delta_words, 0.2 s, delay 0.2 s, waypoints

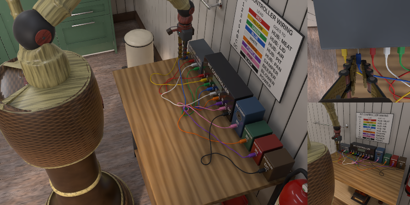R 131 1030 1366, 0 100 0, 30 0 -95, 12. Base. Camera 1088, -2 71 70, 100 3 0

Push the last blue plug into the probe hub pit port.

R right 12 away 2 tipaway 0 close 12 B500500500
